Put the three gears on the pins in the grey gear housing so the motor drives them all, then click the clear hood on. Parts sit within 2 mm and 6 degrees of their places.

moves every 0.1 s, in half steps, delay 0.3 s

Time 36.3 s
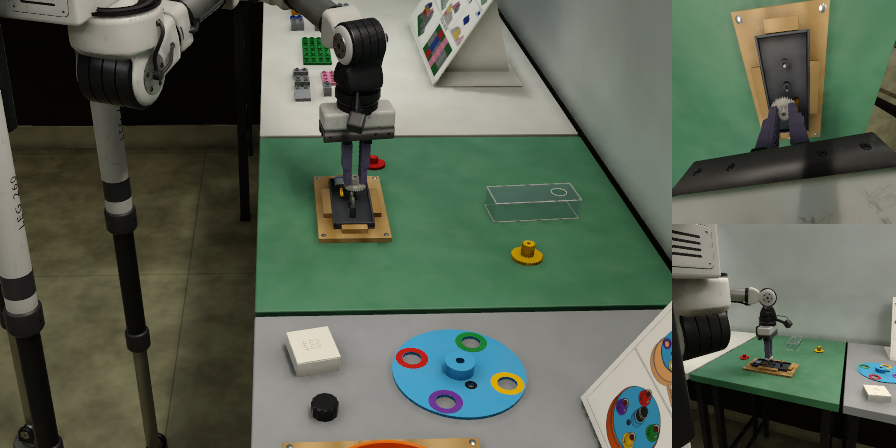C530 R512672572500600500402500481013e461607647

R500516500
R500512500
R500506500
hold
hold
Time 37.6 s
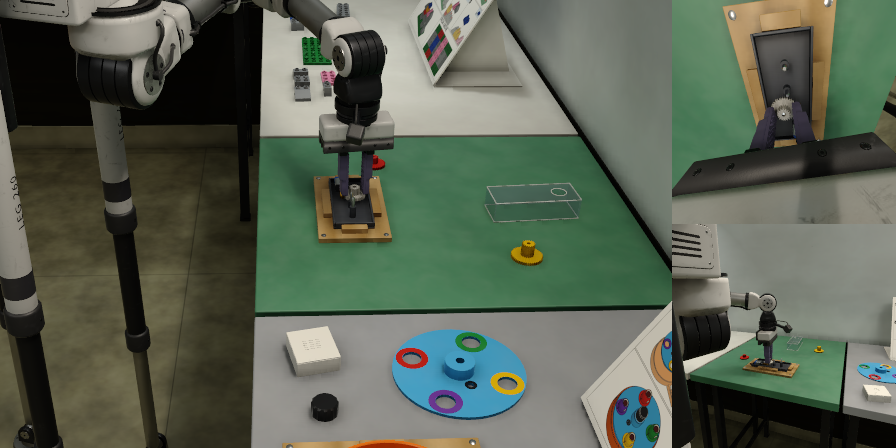C530 R512676572500600500402500481026e461609647

R502450512
R507448534
R514458558
R519474579
R521488591e447512520
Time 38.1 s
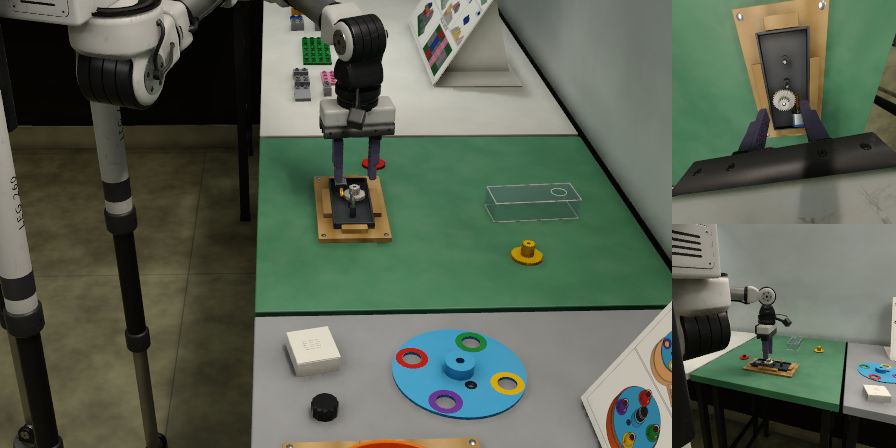C530 R512668575500600500402500481043e458605648

R520498595e453516516
R519506591e458516514
R519512587e464516511
R517520571
R510526546
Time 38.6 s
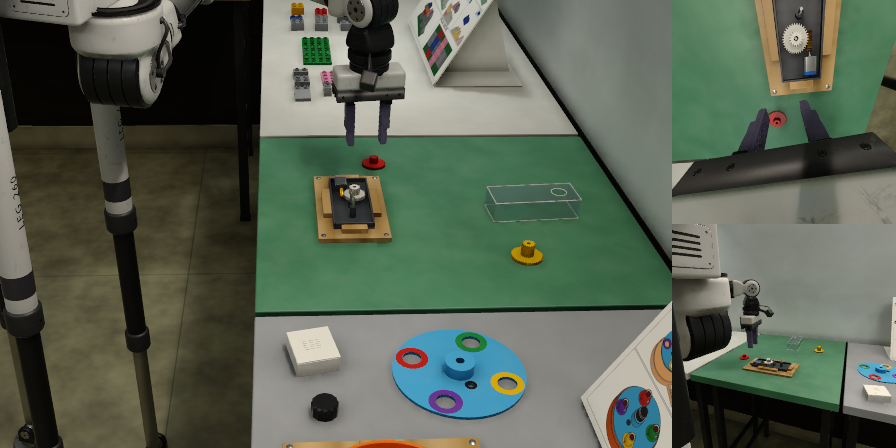C530 R518665598500600500402500481043e445607652

R505524522
R502516510
R500508502
R500504500
hold
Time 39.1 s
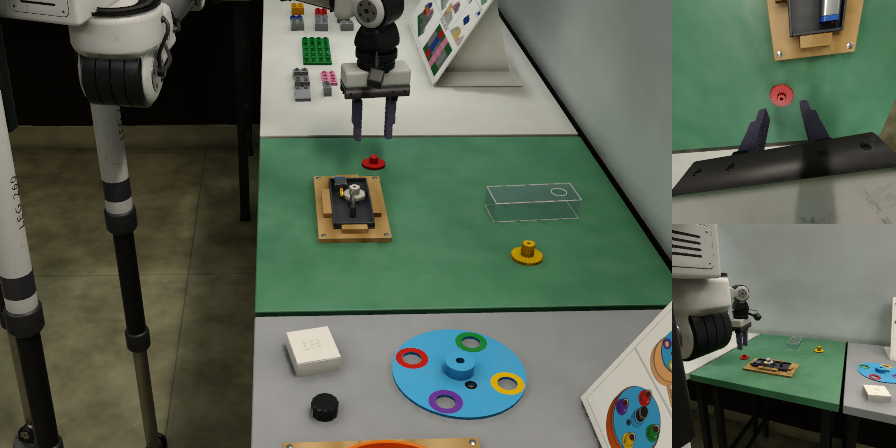C530 R520670609500600500402500481043e441611654

hold
hold
R504528496500500502500
R506552494
R506550494
R502530498500500500460
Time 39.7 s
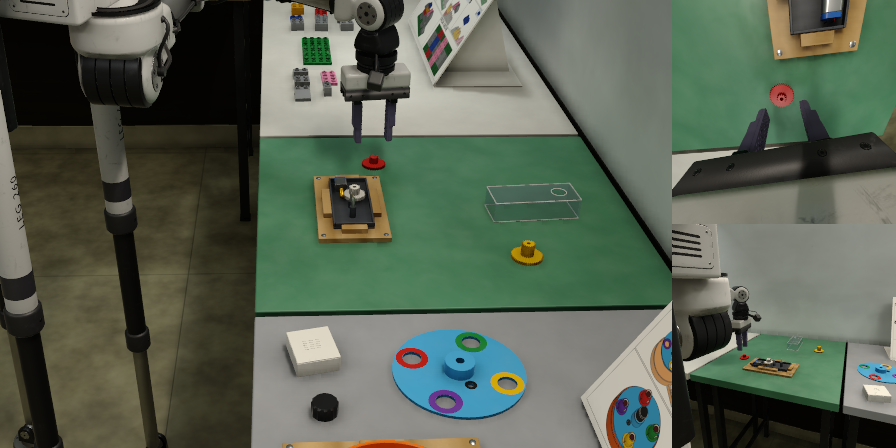C530 R520671609500600500402500481043e442612654

R500516500500500500460
R500508500500500498460
hold
hold
R500500500500500502471
